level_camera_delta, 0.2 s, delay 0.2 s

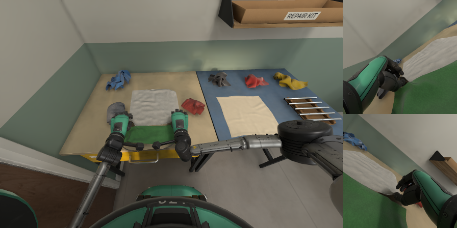R 17 491 349, -5 76 65, -4 -65 76, 12, tips 15 33 125, 21 60 125, 4 60 125, -13 60 122, -28 62 109. L -213 490 335, -3 76 65, 5 65 -76, 11, tips 15 -34 124, 21 -60 125, 4 -60 126, -12 -60 122, -28 -62 109. Base. Head 0 46. Camera 1301, 0 79 61, 100 0 0

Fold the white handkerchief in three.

R500499499500500500507t500495500i500505500m500505500r500506500l500506500 L500499500500500500508t500505500i500495500m500495500r500494500l500494500 B500500500
